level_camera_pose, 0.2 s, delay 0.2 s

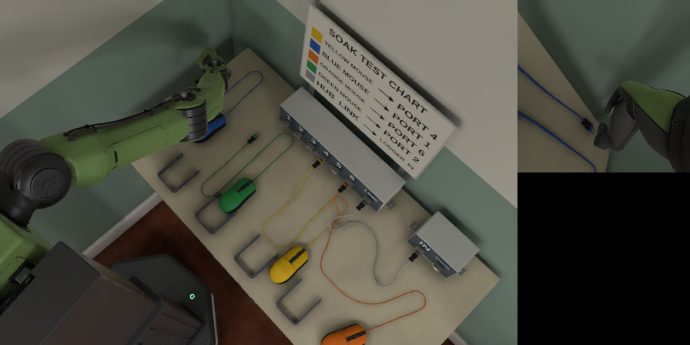R -128 1342 838, 40 84 37, -67 0 74, 13, tips 17 27 106, 17 67 108, 7 43 74, -10 40 66. Base. Camera 1376, -1 94 35, 100 1 0
R468836459540584537433500574013t500500500i500500500m500500500r500500500 B500500500

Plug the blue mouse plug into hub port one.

R471835460539582541427500569013i500501500r500500499
